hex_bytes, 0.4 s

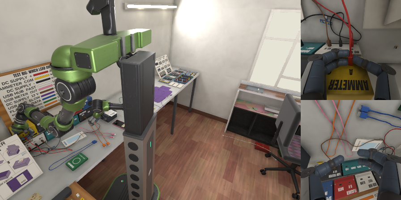R -445 832 1040, -47 88 1, -38 -19 -90, 29, tips 0 -24 130, 12 22 131, -12 22 131. L -855 822 839, -5 100 4, -62 0 -79, 4, tips 0 11 127, 12 -10 131, -12 -10 130. Base. Camera 1757, 1 50 86, 100 -2 0

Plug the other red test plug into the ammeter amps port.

7108C1935717A0B41C36E8006B28AF80096A8B28009698B380C7FC7FC800800800D518008D186480073D84280074C842800800800
